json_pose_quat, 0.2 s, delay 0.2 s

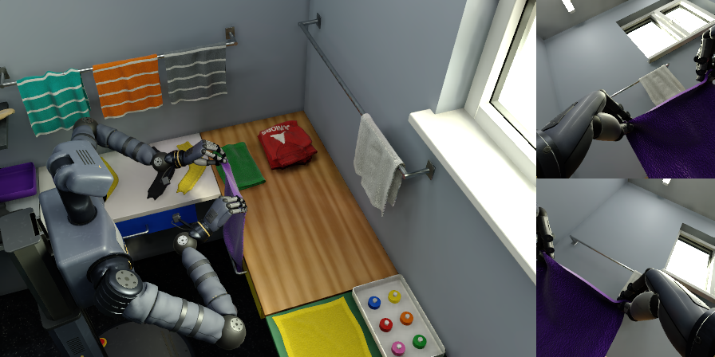R 512 -10 1074, 91 19 -37, 37 7 93, 0, tips 14 40 124, 22 51 126, 5 50 127, -13 47 122, -28 49 109. L 539 192 1074, 82 -44 -37, -33 18 -93, 0, tips 15 -40 125, 21 -53 126, 2 -50 125, -12 -47 122, -28 -49 109. Base. Camera 91 -1083 2397, 30 62 -73, 90 -45 -1
{"right": {"position": [0.512, -0.010, 1.074], "rotation": [0.353, 0.524, 0.642, 0.434], "gripper": 0.000, "thumb": [0.014, 0.040, 0.124], "index": [0.022, 0.051, 0.126], "middle": [0.005, 0.050, 0.127], "ring": [-0.013, 0.047, 0.122], "little": [-0.028, 0.049, 0.109]}, "left": {"position": [0.539, 0.192, 1.074], "rotation": [0.289, -0.426, 0.711, -0.479], "gripper": 0.000, "thumb": [0.015, -0.040, 0.125], "index": [0.021, -0.053, 0.126], "middle": [0.002, -0.050, 0.125], "ring": [-0.012, -0.047, 0.122], "little": [-0.028, -0.049, 0.109]}, "base": [0.000, 0.000, 0.000]}

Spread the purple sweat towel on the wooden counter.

{"right": {"position": [0.511, -0.010, 1.070], "thumb": [0.021, 0.079, 0.102], "index": [0.018, 0.026, 0.113], "middle": [0.005, 0.036, 0.118], "little": [-0.028, 0.050, 0.109]}, "left": {"position": [0.539, 0.192, 1.071], "thumb": [0.021, -0.082, 0.101], "index": [0.019, -0.028, 0.114], "middle": [0.005, -0.040, 0.119], "little": [-0.027, -0.049, 0.109]}}
